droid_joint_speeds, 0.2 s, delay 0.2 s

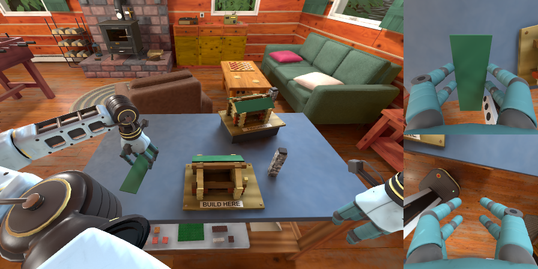R joints 84 39 -73 111 -90 104 -71, 425 -118 191, 0 0 -100, 78 -62 0, 31, tips 19 -24 131, 19 24 131, -19 24 131, -19 -24 131. L joints 98 122 -100 133 -98 89 -50, 264 459 112, 3 5 -100, 47 -88 -3, 53, tips 18 34 131, 19 -35 131, -19 -34 131, -19 35 131. Torso joints 666. Base. Head 40 42. Camera 116 55 573, 57 48 -67, 64 -77 0

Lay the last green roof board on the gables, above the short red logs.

[0.00, 0.00, 0.00, 0.00, 0.00, 0.00, 0.00, 0.72, 0.000, 0.000, 0.000, 0.000, 0.000, 0.000, 0.000, 0.000, 0.000, 0.000, 0.000, 0.000, 0.15, -0.55, 0.05, 0.19, -0.13, 0.17, 0.05, 0.65, 0.000, 0.000, 0.000, 0.000, 0.000, 0.000, 0.000, 0.000, 0.000, 0.000, 0.000, 0.000, -0.002, 0.000, 0.000, 0.00, 0.00, 0.00]
